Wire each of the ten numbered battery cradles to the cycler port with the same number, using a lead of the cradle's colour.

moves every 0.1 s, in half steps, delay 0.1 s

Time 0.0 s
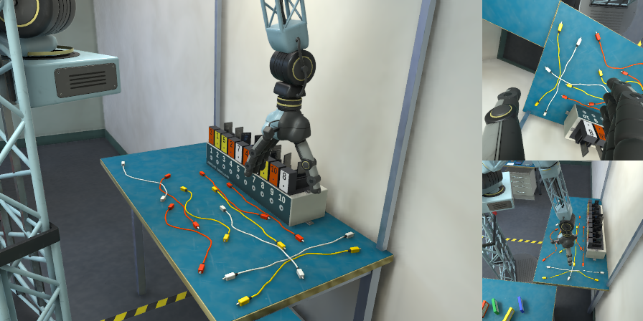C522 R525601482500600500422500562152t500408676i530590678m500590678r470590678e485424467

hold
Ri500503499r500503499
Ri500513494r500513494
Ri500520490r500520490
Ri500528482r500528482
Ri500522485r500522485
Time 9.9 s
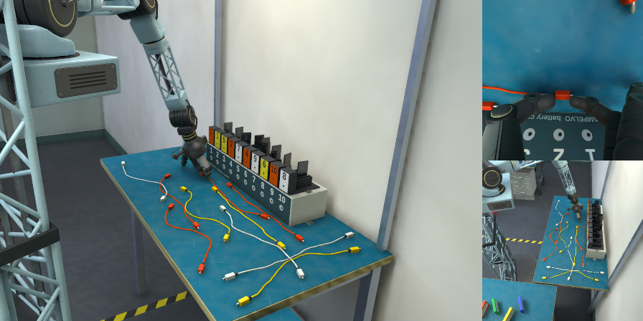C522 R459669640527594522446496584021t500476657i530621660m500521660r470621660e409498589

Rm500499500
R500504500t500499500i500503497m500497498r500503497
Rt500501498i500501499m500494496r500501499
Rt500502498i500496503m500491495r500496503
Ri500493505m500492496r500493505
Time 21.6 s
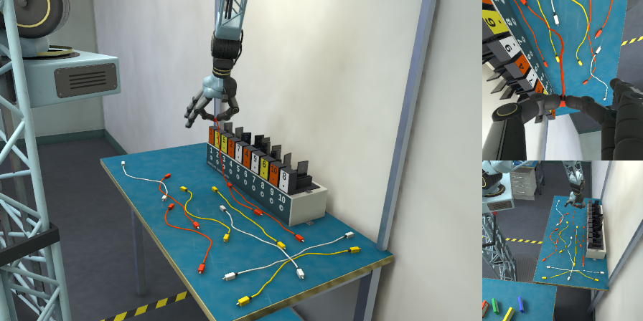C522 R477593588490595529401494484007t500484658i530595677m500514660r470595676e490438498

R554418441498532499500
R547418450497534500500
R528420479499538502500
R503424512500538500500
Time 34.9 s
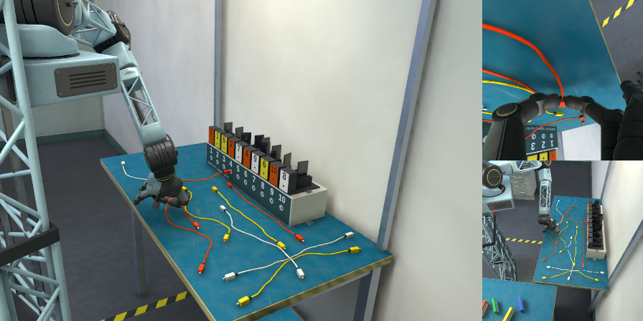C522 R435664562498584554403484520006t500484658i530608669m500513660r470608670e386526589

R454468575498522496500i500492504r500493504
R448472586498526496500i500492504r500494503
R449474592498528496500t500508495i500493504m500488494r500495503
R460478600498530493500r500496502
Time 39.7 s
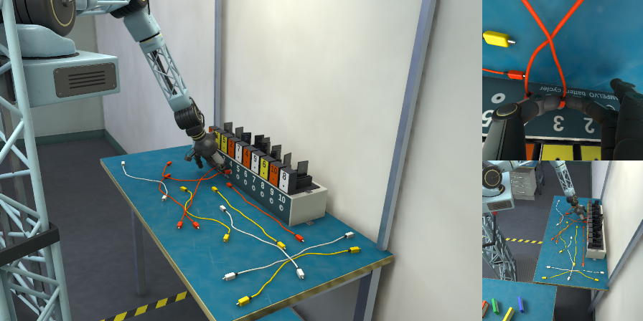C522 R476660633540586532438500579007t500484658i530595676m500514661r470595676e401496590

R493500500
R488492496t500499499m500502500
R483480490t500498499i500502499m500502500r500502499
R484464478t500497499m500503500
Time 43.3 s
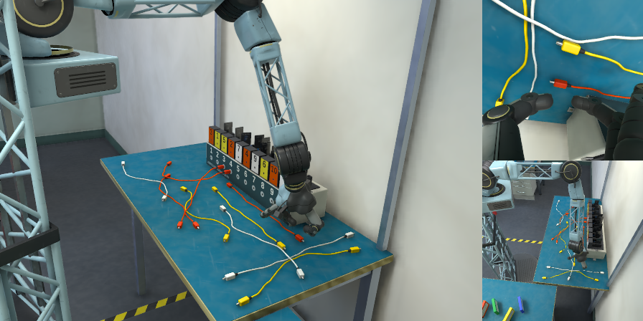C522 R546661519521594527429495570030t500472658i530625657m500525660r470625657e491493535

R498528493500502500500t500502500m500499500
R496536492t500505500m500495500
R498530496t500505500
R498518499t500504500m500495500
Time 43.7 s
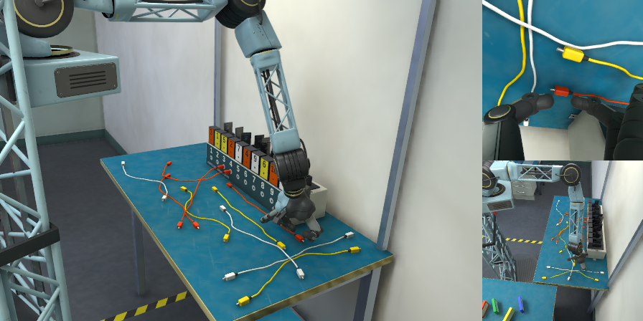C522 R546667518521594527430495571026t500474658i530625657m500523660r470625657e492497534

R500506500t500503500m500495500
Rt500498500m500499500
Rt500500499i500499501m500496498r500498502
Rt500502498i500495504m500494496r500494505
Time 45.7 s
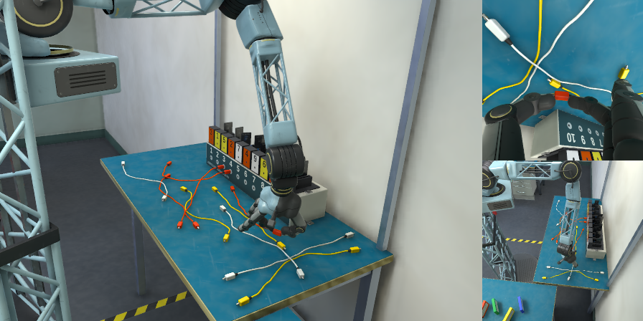C522 R523657501500593536406488531020t500476658i530602674m500519660r470596676e494493529

R454542465501470506500
R465544474501476506500
R479540482499484504500
R490532490
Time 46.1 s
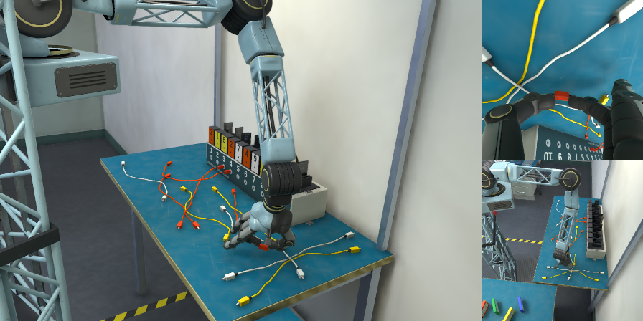C522 R515664495491593536402485514020t500476658i530602674m500519660r470596676e496501527

R497520498
R497508500500500500500
hold
R500500500
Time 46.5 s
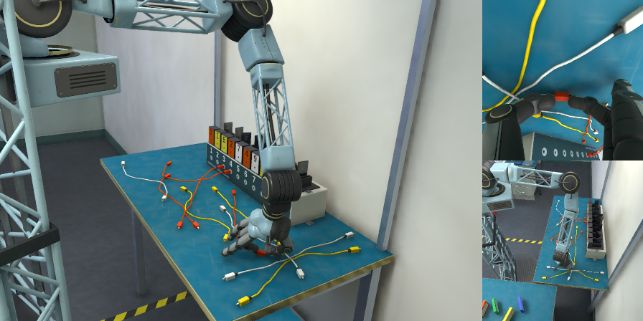C522 R514668495489593536402484512020t500476658i530602674m500519660r470596676e496506526

Rt500505498i500506497m500493497r500499500
Rt500503499i500503498m500496499
R500502500t500499500i500499500m500499500r500501500
Ri500496502m500501500r500501500
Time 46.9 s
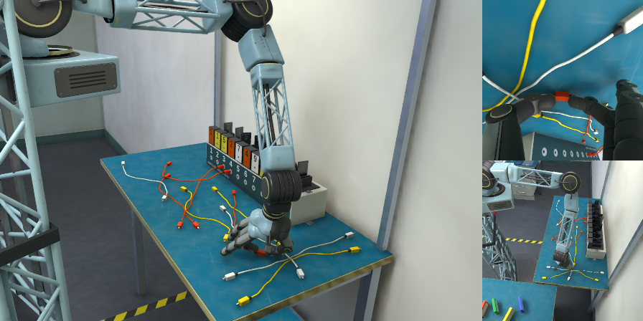C522 R514668495489593536402484513020t500476658i530604672m500519660r470595676e496506526

R500500500t500498500i500495503
R500488500t500498500i500497502m500502500
R500474500t500497500i500505497m500505500r500509495
R499466502500510500500t500498500i500515490r500517490
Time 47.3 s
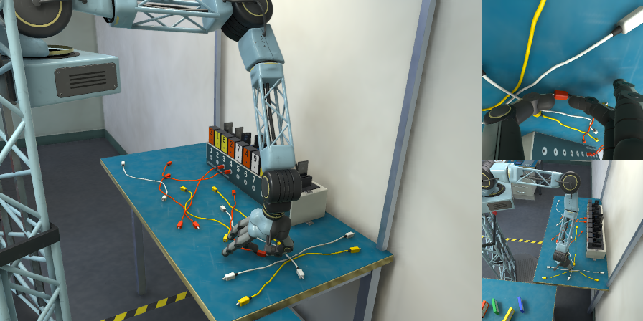C522 R514666495490593536402484513024t500474658i530600675m500521660r470597675e496504527

R499468502498524499500i500513491r500520488
R497476500498534499500i500517488r500516489
R496486502498538499500t500502500i500514489m500499500r500515489
R498492503500538497500t500505501m500496500
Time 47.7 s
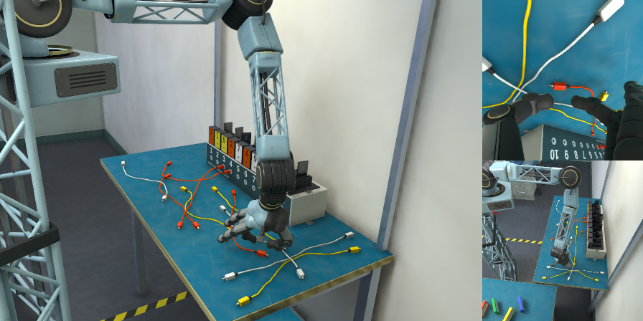C522 R514661495498593536407485533028t500473657i530619662m500524660r470618662e496497526

R498496503500538497500m500495500
R497496500498538499500t500505500m500495500
R497496500500538500500m500495500
R497496500498538499500t500503500m500497500
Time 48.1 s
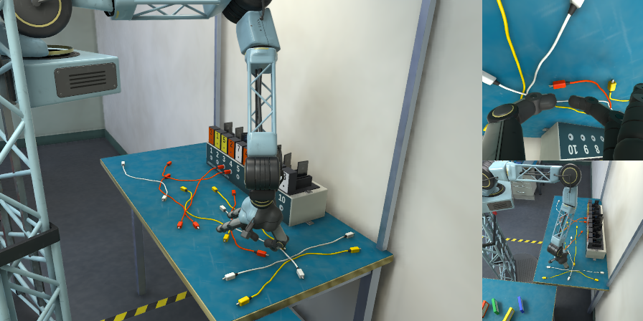C522 R514660495507593535417486554018t500478658i530624657m500520660r470625657e496494526

R496498502498540499500t500499499m500498499
R496496505498538499500t500502499i500498502m500495498r500497503
R498496503498538499500t500502500i500500499m500499500r500499500
R499496502498538499500t500501499i500499500m500498499r500499500
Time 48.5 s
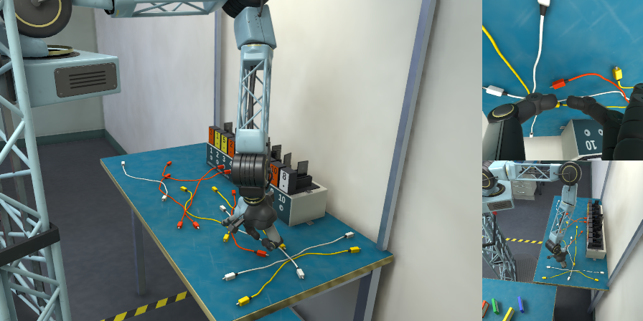C522 R513659496517594531435487575013t500479657i530624658m500516659r470624658e496491526

R496496502497538500500t500501500i500502498m500502501r500502498
R495498504497538500500i500505496
R498496503498538499500i500505496
R498496503498538499500
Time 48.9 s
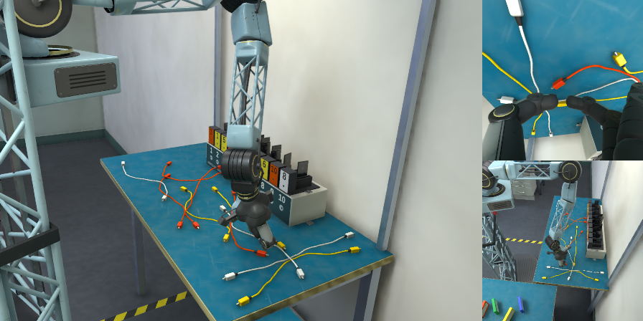C522 R513659496526594523462489592013t500480658i530624658m500516660r470625656e494488528

R498496503497538500500
R498496503497538500500
R498496503497538500500
R496498502498538499500
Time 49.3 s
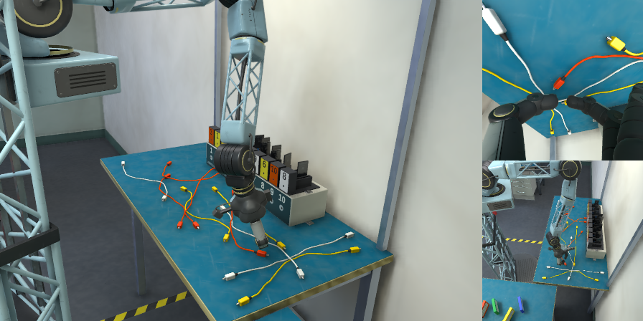C522 R513658496530594515485490598013t500480658i530623658m500517660r470625657e493486530

R496498502497538500500
R498496503499538502500i500502498
R499496504499538502500
R499496502497538500500
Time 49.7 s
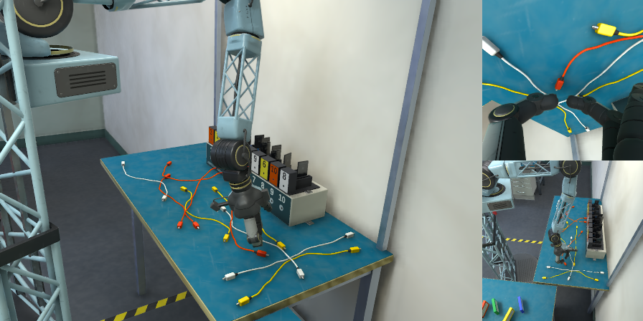C522 R512657497532595505512491599013t500480658i530623658m500517660r470625657e491483533

R498498503497538500500
R498498503499538502500
R497498500499540502500
R498502499497538500500
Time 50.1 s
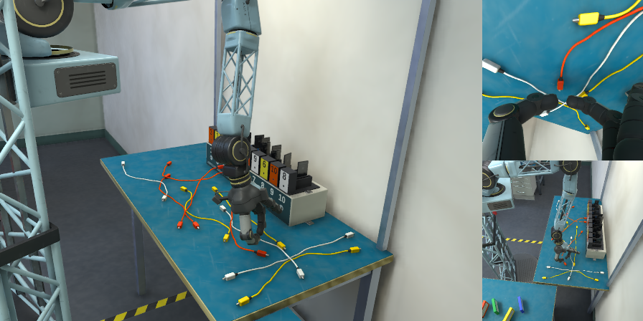C522 R512657497531595494542492590013t500481657i530623659m500517660r470625657e488481536

R498506503497536500500
R499516504499528502500
R500526503500518500500
R498526499
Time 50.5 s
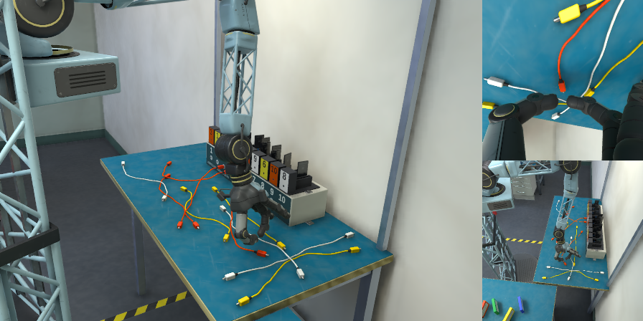C522 R512659497529595487559493581013t500481657i530623659m500517660r470625657e487482538

R497514500500502500500
R500502500
hold
hold
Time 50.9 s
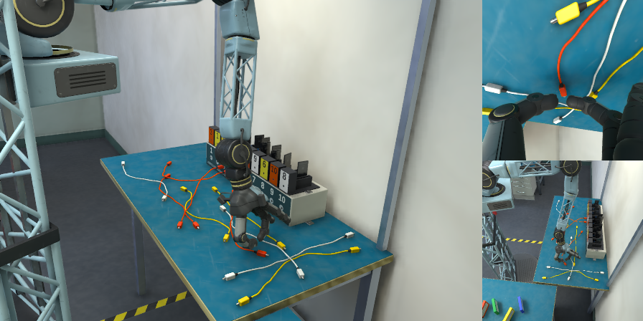C522 R512662497529595487561493579013t500481657i530623659m500517660r470625657e487485539

hold
R497504500498492493500
R496508502496484485500
R493514502496478479500
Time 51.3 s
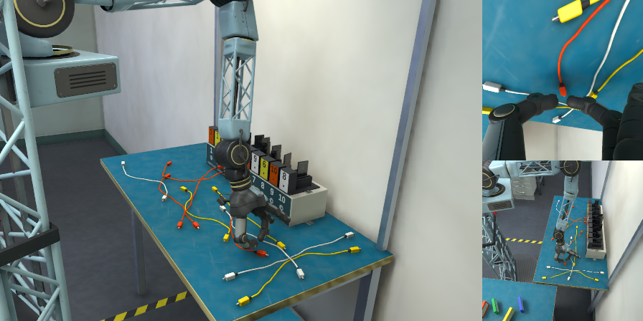C522 R511663497533593487556491582013t500481657i530623659m500517660r470625657e484488543

R493514502495474476500
R494518501496472475500
R494522501498476476500
R496528502499484482500
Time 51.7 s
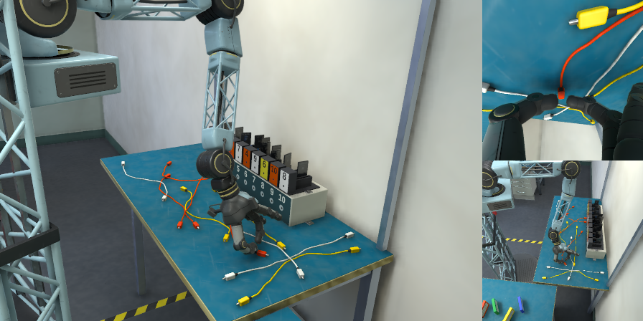C522 R511666498548587492541486590013t500481657i530623659m500517660r470625657e477498552

R497528500500490490500t500502500i500502498m500499500
R500520500t500505500m500495500
hold
Rt500504500m500495500
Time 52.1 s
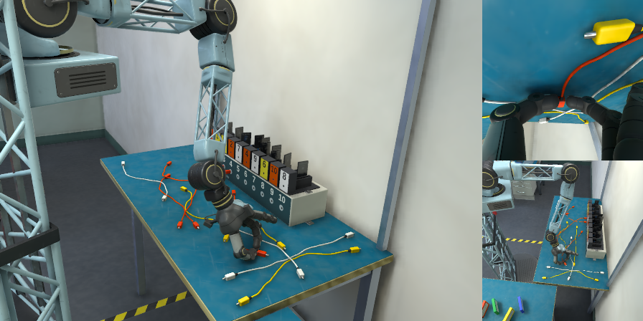C522 R510670498553584495534484593007t500484658i530622659m500514660r470625657e473510557

Rt500499500m500499500
Rt500503498i500501499m500493496r500497503
Rt500507495i500497502m500486491r500493506
Rt500511493i500493505m500482488
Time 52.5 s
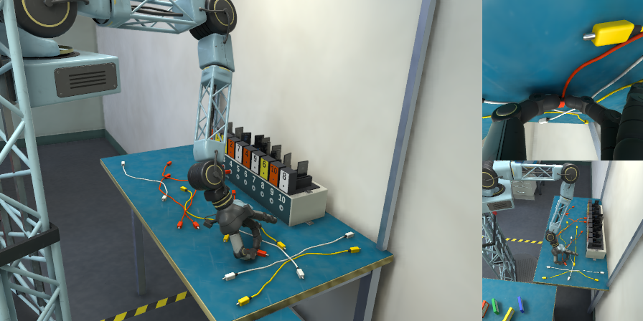C522 R510670498553584495534484593007t500484658i530620661m500513660r470623659e473510557

Ri500492506r500493506
R500498500i500495504m500481489r500492506
R500484500t500511494i500498501m500482490r500492506
R499466502i500499500m500483490r500492506
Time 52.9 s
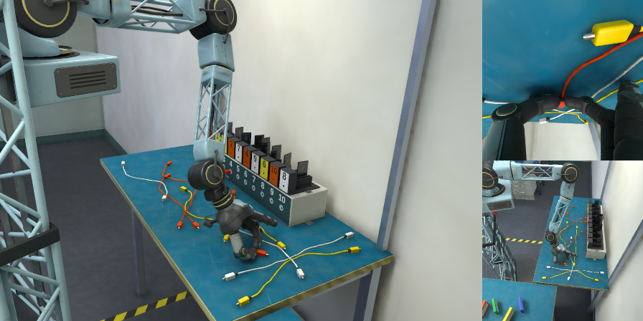C522 R510669498553584495534484593006t500484658i530609669m500513660r470613666e473509557

R498446513499498502500i500499501m500484491r500492505
R496434529499494504500t500511493i500495503r500493504
R491422546498492509500i500494504r500497502
R488414556500490510500i500496502r500496502
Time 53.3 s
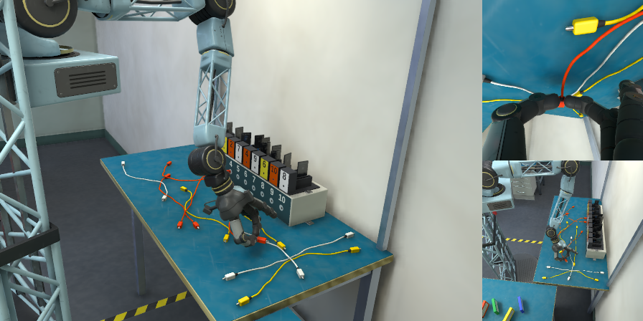C522 R509659502552585496532485594006t500483659i530607671m500512660r470605672e471499558

R487408565499488512500i500498501m500485492r500495503
R484408568499488512500i500499500r500497502
R485408571498488513500i500497501r500497501
R485408571498486513500
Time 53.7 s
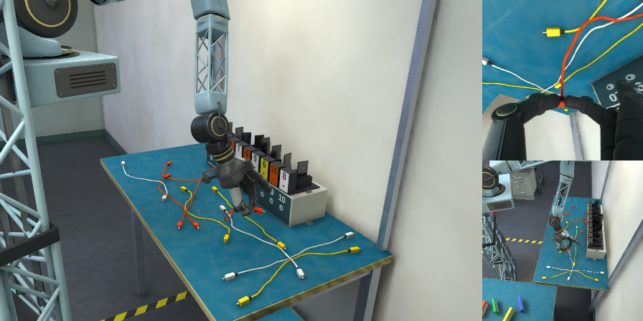C522 R506638517544590499524489596006t500483659i530602673m500512660r470602674e463468559

R486408572498486513500i500496502r500499500
R485410574499486512500i500495502r500497501
R485412576499486512500r500496502
R484412575497484510500
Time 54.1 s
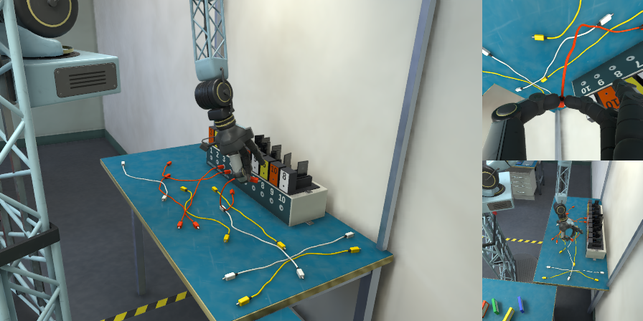C522 R503621530538593502516491598006t500483659i530598675m500512660r470599674e456449556

R483412577497484508500i500498501m500486492r500496501
R481414578497484508500
R481416578498484506500
R481416578498484506500
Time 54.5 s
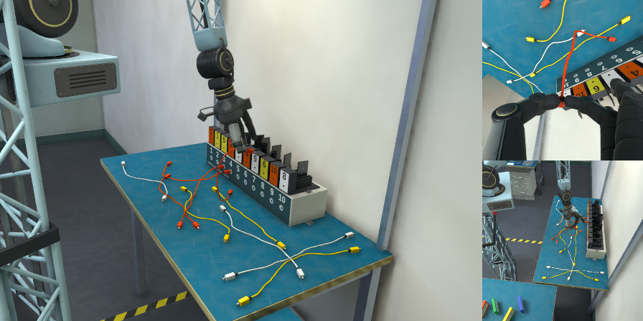C522 R499601548532595504504494600006t500483659i530595676m500513660r470594676e442425548

R481418578499484504500
R479418582499484504500
R476422582500482503500
R475424584500482500500
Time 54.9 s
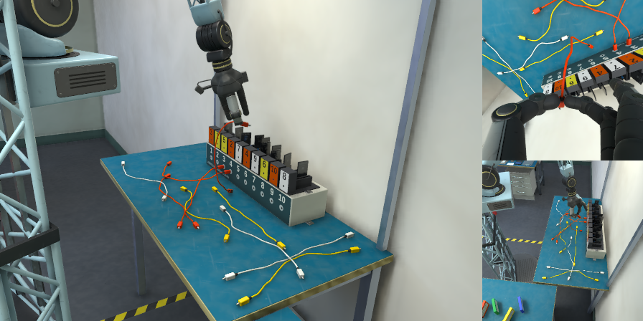C522 R494584564529595507492495600006t500483659i530595676m500513660r470594676e433412540

R467432585500484500500
R456438589500484500500
R446450589499486502500
R442456591502486501500
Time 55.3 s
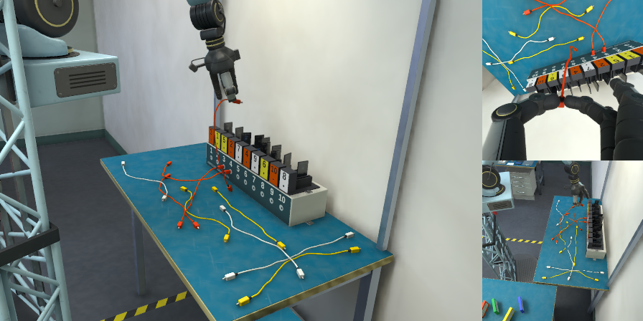C522 R486571582528595510481495598006t500483659i530595676m500513660r470594676e422405537

R436464589502488501500
R433470590500490500500
R427476588500490500500
R425480587500490500500
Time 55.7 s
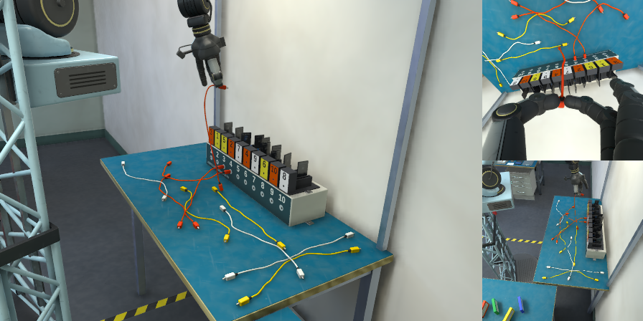C522 R474565598527596512474495596006t500483659i530595676m500513660r470594676e415404538

R424484585502492501500
R422488584502492501500
R419492585500492500500e447516531
R418494583500492500500
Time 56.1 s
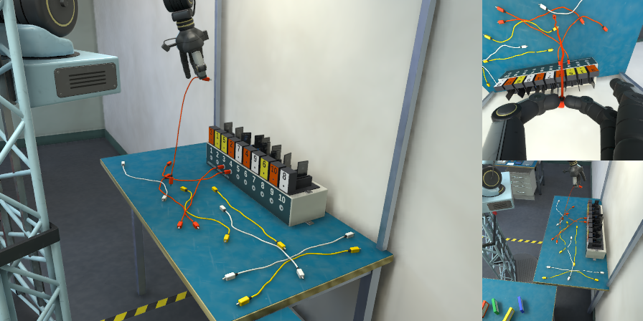C522 R458562616526596514468495595006t500483659i530595676m500513660r470594676e406405543

R416496582
R419496582503494500500
R417498581
R416502579500494500500
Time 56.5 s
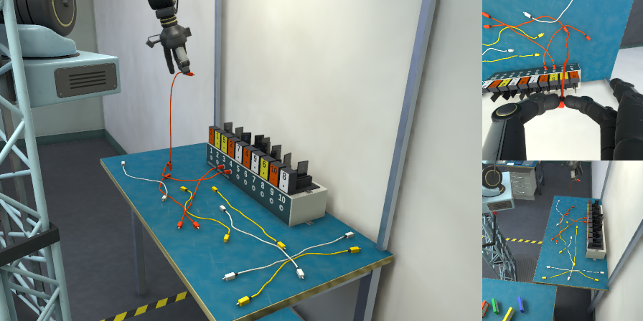C522 R441562633526595515464495593006t500483659i530595676m500513660r470594676e395409549

R415502581500494500500
R416504579500494500500
R414502578502494501500
R414502578502494501500t500511492m500487493
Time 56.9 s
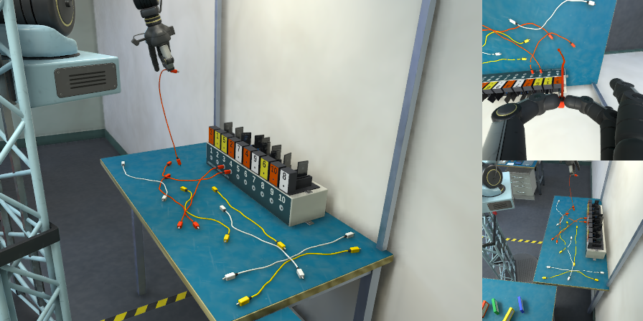C522 R421562652525596516460495592006t500483659i530595676m500513660r470594676e385417558

R414504578502494501500
R414504578500494500500
R413506577501492498500
R413508573503492500500
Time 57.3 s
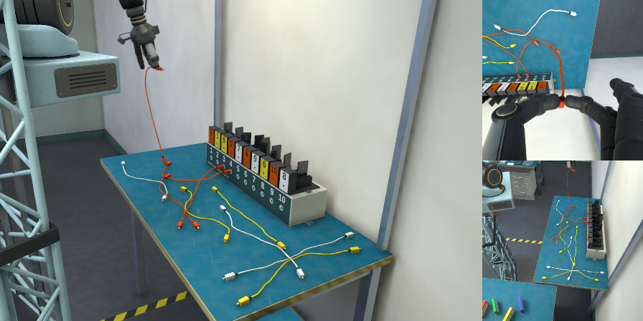C522 R406563666524596516457496590006t500484658i530595676m500513661r470594676e379423563

R426518552502490501500
R446526525502488501500t500510494m500485491
R492538474502488501500
R530544430502490501500t500508495m500483489
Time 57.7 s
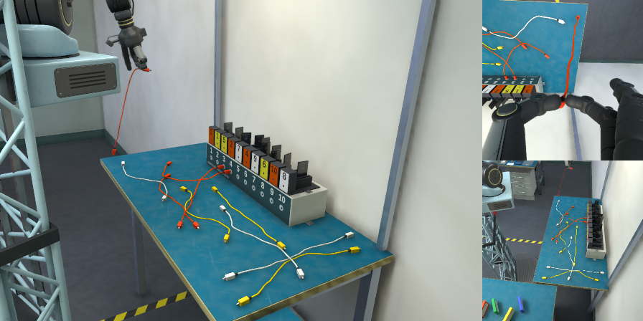C522 R392567675523596519451495587006t500486656i530595676m500514663r470594676e373432569

R554550408502492501500
R557552407500492500500
R553558409500494500500t500507498m500481487
R550560413500494500500
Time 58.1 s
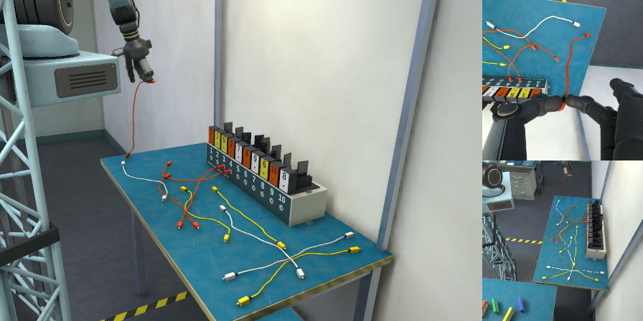C522 R402578657522595521445494584003t500488653i530595676m500515663r470594676e377427565

R555564416498494499500
R559570424497496500500
R559580437499496502500
R560586450t500501504i500501500m500483488r500501500
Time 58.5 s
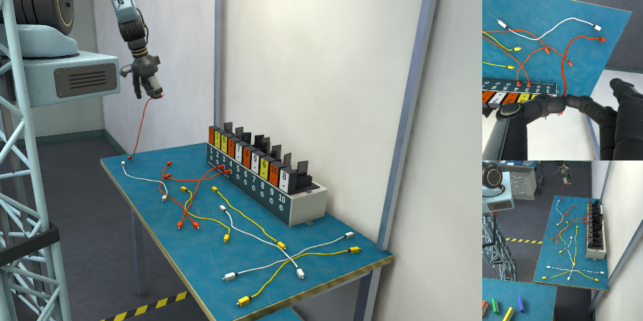C522 R413592641521596521443495582000t500494650i530595676m500512663r470594676e381427566

R563590459500498500500t500501504m500483487
R563592469
R563596482
R563596492501498498500
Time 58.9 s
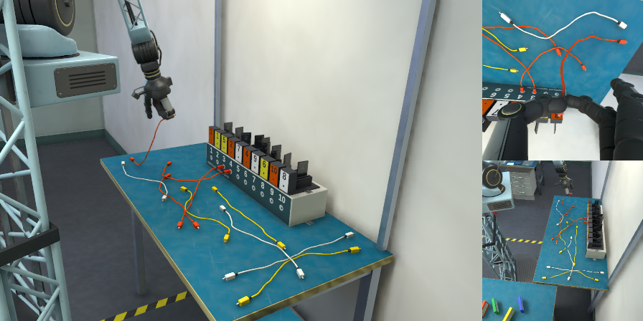C522 R425611633520596521441495581000t500495650i530596676m500512663r470595676e388438573

R564598495
R563598499502500494500
R563598502503500492500
R558596506506500489500
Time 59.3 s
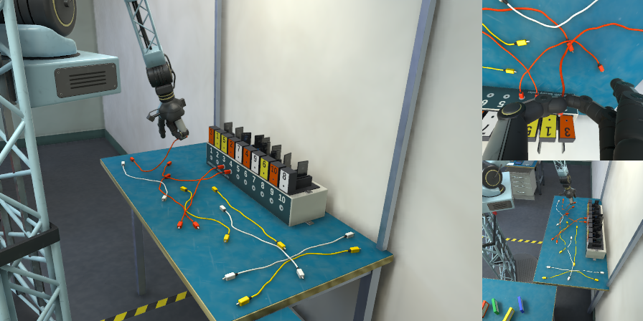C522 R438631633522595522441496581000t500495650i530596676m500512663r470595676e396456582

R554592511509500484500
R549588514511500478500e419630532
R543578519511500476500e413626523
R538566519511500478500e418620513
